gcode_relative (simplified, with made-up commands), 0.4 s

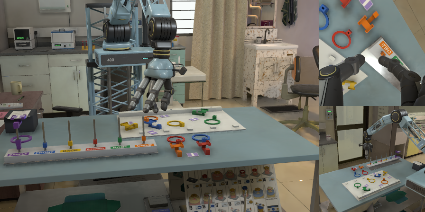R 867 17 170, 4 -6 -100, 63 -78 7, 28, tips 0 -27 176, 30 125 157, 0 24 178, -30 125 157. Base. Camera 2092 -330 524, -93 26 -27, 27 96 -1

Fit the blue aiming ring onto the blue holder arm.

G91 G1 X-2.4 Y39.8 Z-6.8 A0.6 B0.4 C29.6 S27.8
